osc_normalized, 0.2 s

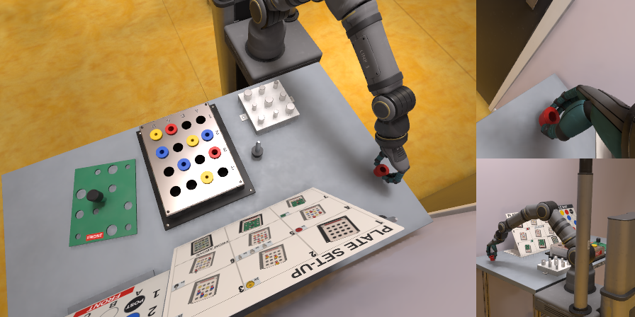R 640 81 35, 0 0 -100, 99 11 0, 28, tips 13 20 104, 18 60 105, 3 60 105. Base. Camera 684 -367 660, -35 14 -93, 39 92 -1

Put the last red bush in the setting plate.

[-0.135, -0.249, 0.060, -0.001, -0.003, -0.122, 0.68, 0.000, 0.000, 0.000, 0.000, 0.000, 0.000, 0.000, 0.000, 0.000, 0.000, 0.000, 0.000]
